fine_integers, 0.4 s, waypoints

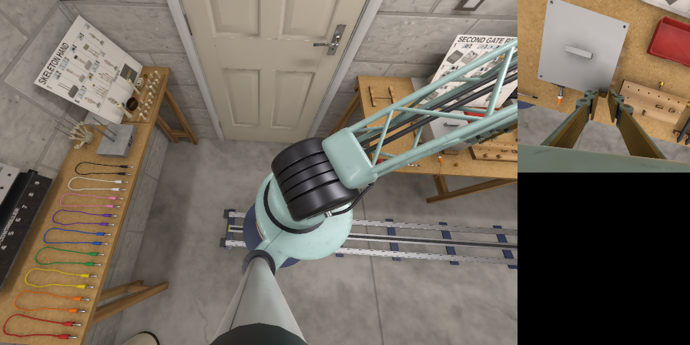R -360 -823 921, 0 0 -100, -64 -77 0, 24. Base. Head -45 69. Camera 19 170 1627, 26 -26 -93, -71 -71 0
-36042,-82277,92144,-29544,10603,-21,2444,0,0,0,-7869,11988

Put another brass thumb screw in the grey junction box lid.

-37282,-85189,95741,-29462,10982,-10,3836,-2,-2,-3,-7869,11986
